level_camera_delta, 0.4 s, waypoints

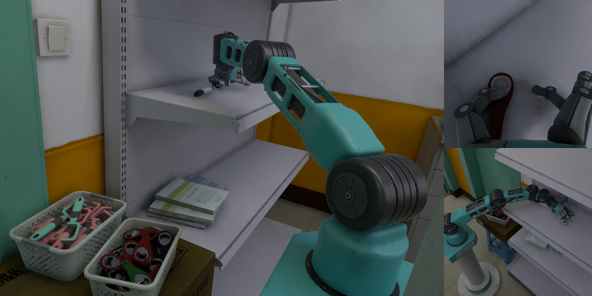R 31 192 1273, 5 56 83, 98 -18 6, 39, tips 0 -27 107, 19 86 109, 0 26 110, -19 86 109. Camera 1299, 3 34 94, 100 -10 0

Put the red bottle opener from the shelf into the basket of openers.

R527504461494500498499t500500501i500500500m500500500r500501500
